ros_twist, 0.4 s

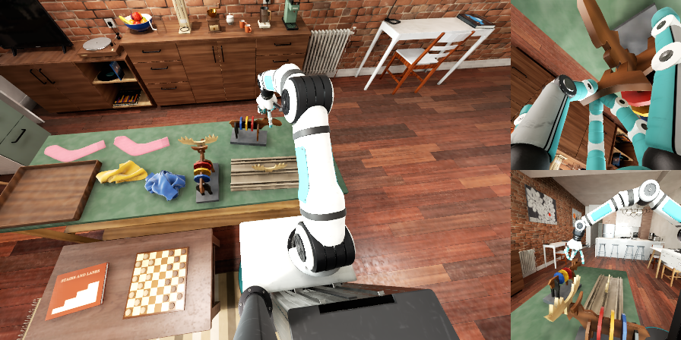R 824 25 226, 34 -10 -94, 20 98 -3, 6, tips 0 -10 146, 91 -30 145, 6 10 146, -6 9 146, -89 -29 145. Camera 42 180 896, 51 -6 -86, -11 -99 0

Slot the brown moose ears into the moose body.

twist: {linear: {x: 0.000, y: 0.001, z: -0.049}, angular: {x: 0.00, y: 0.00, z: 0.00}}
gripper: {position: 0.005}
thumb: {thumb_x: 0.000, thumb_y: 0.000, thumb_z: 0.000}
index: {index_x: 0.000, index_y: 0.000, index_z: 0.000}
middle: {middle_x: 0.003, middle_y: -0.002, middle_z: 0.002}
ring: {ring_x: 0.000, ring_y: 0.000, ring_z: 0.000}
little: {little_x: 0.000, little_y: 0.000, little_z: 0.000}
